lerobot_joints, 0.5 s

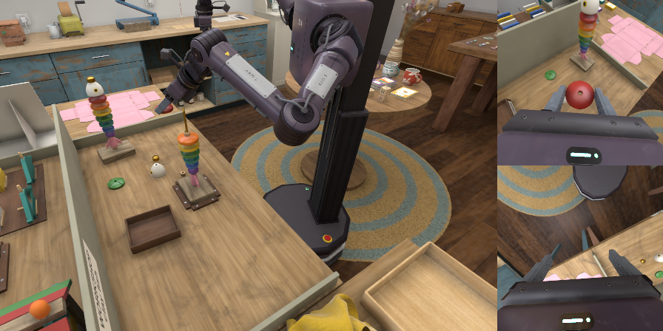R joints -35 138 50 109 -78 36 146, 460 -219 308, 1 0 -100, -1 100 0, 110. L joints 53 49 -37 111 -74 -34 -76, 603 188 240, 67 -24 -70, -34 -94 0, 55. Torso joints 721. Camera 434 1017 626, -10 -78 -61, -99 12 0
{"right_j1.pos": -34.7, "right_j2.pos": 138.1, "right_j3.pos": 49.8, "right_j4.pos": 108.7, "right_j5.pos": -78.5, "right_j6.pos": 36.1, "right_j7.pos": 146.1, "right_grip.pos": 100, "left_j1.pos": 52.7, "left_j2.pos": 49.2, "left_j3.pos": -36.7, "left_j4.pos": 110.5, "left_j5.pos": -74.3, "left_j6.pos": -34.4, "left_j7.pos": -76.0, "left_grip.pos": 50, "t1.pos": 720.8}

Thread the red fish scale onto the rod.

{"right_j1.pos": -34.8, "right_j2.pos": 138.0, "right_j3.pos": 49.7, "right_j4.pos": 108.8, "right_j5.pos": -78.3, "right_j6.pos": 35.9, "right_j7.pos": 146.2, "right_grip.pos": 100, "left_j1.pos": 65.3, "left_j2.pos": 71.5, "left_j3.pos": -39.3, "left_j4.pos": 118.4, "left_j5.pos": -75.7, "left_j6.pos": -11.9, "left_j7.pos": -70.4, "left_grip.pos": 43, "t1.pos": 722.1}
